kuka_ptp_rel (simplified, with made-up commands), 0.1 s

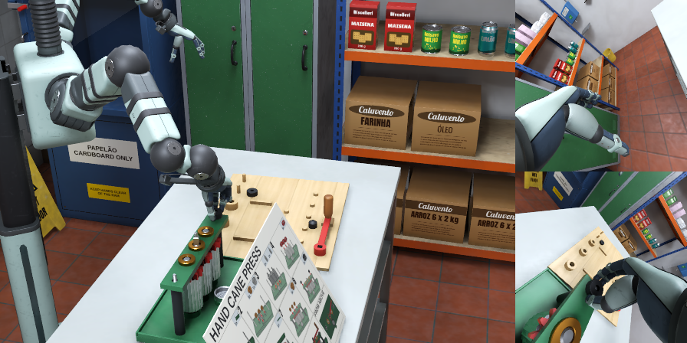R joints 153 45 -67 83 -70 -48 -73, 313 -539 164, 0 0 -100, 61 79 0, 24, tips 12 20 104, 20 57 105, 5 57 105, -8 34 55. L joints 151 54 44 118 60 0 -31, 490 275 246, 0 0 -100, -100 0 0, 81, tips 13 10 103, 18 -89 104, 3 -89 105, -11 -90 102. Torso joints 785. Base. Camera -88 -1901 1013, 31 83 -47, 93 -36 -3

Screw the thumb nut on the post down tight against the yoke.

R: PTP_REL {A1 0.87, A2 -3.10, A3 -1.89, A4 6.43, A5 3.69, A6 7.85, A7 4.10}
R: GRIP(6.4)
R: SET_thumb({thumb_x 0.9, thumb_y 1.9, thumb_z -2.2})
R: SET_middle({middle_x -0.1, middle_y -1.0, middle_z -0.5})
L: PTP_REL {A1 -0.10, A2 -0.10, A3 0.01, A4 -0.11, A5 -0.06, A6 -0.02, A7 -0.01}
